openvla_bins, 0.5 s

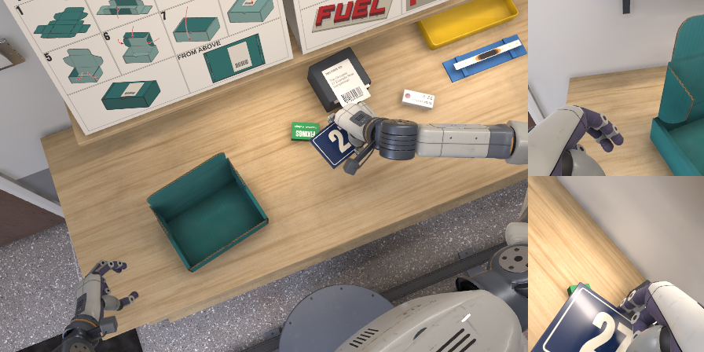R 188 -95 1269, 1 24 97, -62 -76 20, 59, tips 15 -3 125, 15 96 126, 6 45 62, -10 42 56, -22 42 51. L -296 226 1163, 48 -6 87, 49 84 -22, 50, tips 15 -14 125, 23 -79 125, 6 -80 125, -9 -40 66, -21 -39 60. Base. Camera 1332, -1 -24 -97

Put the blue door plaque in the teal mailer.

62 205 114 129 129 132 115 128 128 128 128 128 128 128 128 128 128 128 128 128 128 128 128 128 128 128 128 128 134 128 128 128 128 128 128 128 128 128 128 128 128 128 128 128 128 128 128
